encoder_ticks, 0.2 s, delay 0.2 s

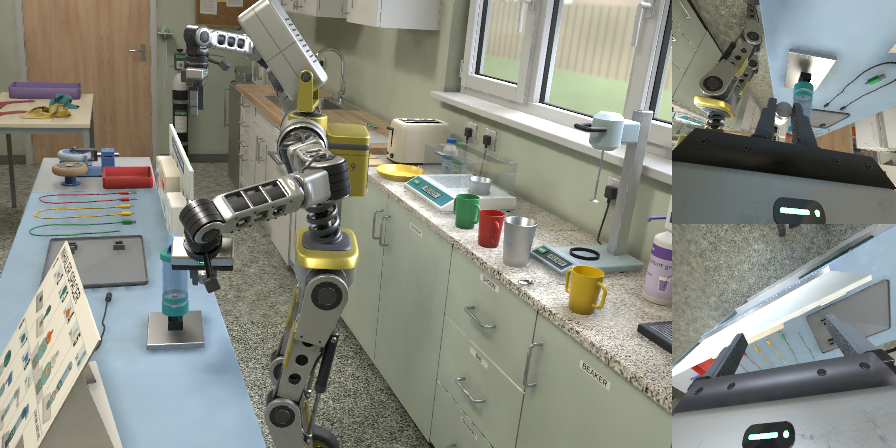R joints 151 49 -122 105 129 -98 47, 364 -239 1251, 0 0 -100, 0 100 0, 110. L joints 69 104 -80 68 -47 102 60, 232 571 1052, 7 -63 -77, 100 9 1, 22. Torso joints 474. Base. Camera 56 1855 1595, -6 -95 -31, -100 4 6
3765,2607,658,3238,3521,928,2586,110,2837,3235,1133,2821,1509,3211,2731,22,474,0,0,2048

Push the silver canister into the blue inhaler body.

3765,2608,658,3238,3521,928,2586,110,2835,3166,1173,2732,1505,3224,2789,16,474,0,0,2048
